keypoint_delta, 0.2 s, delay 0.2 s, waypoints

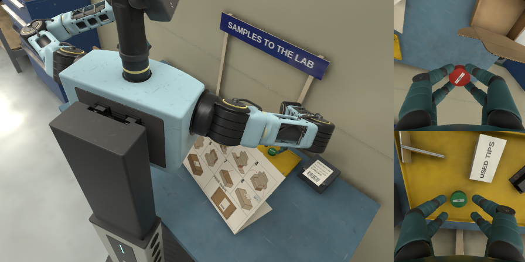R 407 901 759, 0 100 0, -77 0 63, 44, tips 19 -30 131, 19 30 131, -19 30 131, -19 -30 131. L -200 591 959, 11 96 25, -91 0 41, 17, tips 19 17 130, 19 -16 131, -19 -16 131, -19 17 130. Base. Camera 956, 4 73 68, 100 -6 0

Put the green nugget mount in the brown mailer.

R500533499493500507508501494t500506499i500493499m500493499r500507499 L500500500515500494486500507t499494498i503509497m503510496r503491497 B500500500
